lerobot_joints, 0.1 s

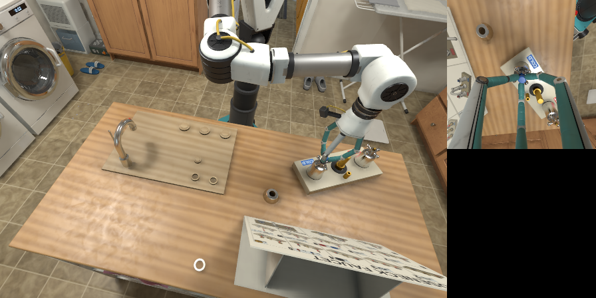R joints 74 37 -74 94 77 -98 -43, 623 -186 132, -2 -1 -100, -13 99 -1, 14, tips 0 -12 199, 13 8 199, -11 6 199. Torso joints 427. Base. Camera 756 -696 698, -47 35 -81, 55 84 5
{"j1.pos": 74.2, "j2.pos": 37.1, "j3.pos": -74.3, "j4.pos": 94.0, "j5.pos": 77.4, "j6.pos": -97.5, "j7.pos": -43.2, "grip.pos": 8, "thumb_x.pos": 0.0, "thumb_y.pos": -12.3, "thumb_z.pos": 199.1, "index_x.pos": 13.0, "index_y.pos": 7.5, "index_z.pos": 198.9, "middle_x.pos": -10.9, "middle_y.pos": 5.8, "middle_z.pos": 198.8, "t1.pos": 427.0, "forward.pos": 0.0, "left.pos": 0.0, "turn_left.pos": 0.0}

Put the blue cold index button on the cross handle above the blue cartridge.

{"j1.pos": 74.0, "j2.pos": 37.2, "j3.pos": -74.3, "j4.pos": 94.2, "j5.pos": 77.3, "j6.pos": -97.3, "j7.pos": -43.1, "grip.pos": 0, "thumb_x.pos": 1.0, "thumb_y.pos": -2.1, "thumb_z.pos": 195.9, "index_x.pos": -1.5, "index_y.pos": -1.8, "index_z.pos": 193.1, "middle_x.pos": 0.1, "middle_y.pos": -0.2, "middle_z.pos": 194.8, "t1.pos": 427.1, "forward.pos": 0.1, "left.pos": -0.2, "turn_left.pos": 0.0}
